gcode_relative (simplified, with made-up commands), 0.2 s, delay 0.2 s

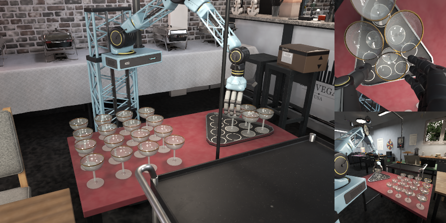R 831 172 130, 1 -4 -100, 45 -89 4, 102, tips 0 -63 176, 30 54 178, 0 63 178, -30 54 178. Base. Camera 1633 -997 689, -70 61 -39, 66 75 -1

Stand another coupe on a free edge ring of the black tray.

G91 G1 X-7.2 Y-34.8 Z6.5 A-0.1 B0.4 C7.2 S102.0
